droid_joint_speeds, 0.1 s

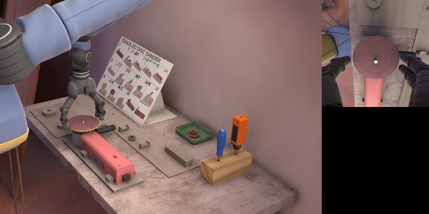R joints 110 10 -125 128 -54 -3 -148, 506 21 113, 1 0 -100, 98 -17 1, 123, tips 0 -73 177, 15 72 178, -15 73 178. Torso joints 780. Base. Camera -508 -1361 1026, 65 62 -45, 71 -71 5

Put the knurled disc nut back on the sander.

[0.14, 0.22, 0.01, -0.09, -0.04, 0.25, -0.10, 0.29, 0.000, 0.000, 0.000, 0.000, -0.048, 0.000, 0.000, -0.048, 0.000, -0.007, 0.000, 0.000, 0.00]
